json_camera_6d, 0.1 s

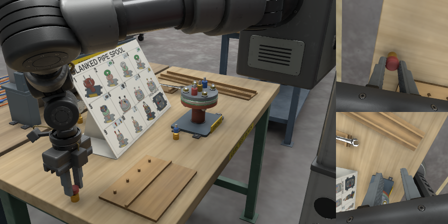R 234 -353 1277, 0 91 42, 100 -3 6, 32. L -231 183 786, 0 91 42, 48 -37 80, 23. Base. Camera 541, 0 -91 -42
{"right": {"position": [0.234, -0.353, 1.277], "rotation": [-0.064, -0.423, 0.904, 0.998, -0.027, 0.058], "gripper": 0.032}, "left": {"position": [-0.231, 0.183, 0.786], "rotation": [-0.878, -0.201, 0.435, 0.479, -0.371, 0.796], "gripper": 0.023}, "base": [0.000, 0.000, 0.000]}

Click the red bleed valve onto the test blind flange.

{"right": {"position": [0.234, -0.353, 1.277], "rotation": [-0.064, -0.423, 0.904, 0.998, -0.027, 0.058], "gripper": 0.032}, "left": {"position": [-0.229, 0.160, 0.779], "rotation": [-0.878, -0.203, 0.434, 0.479, -0.371, 0.795], "gripper": 0.000}, "base": [0.000, 0.000, 0.000]}
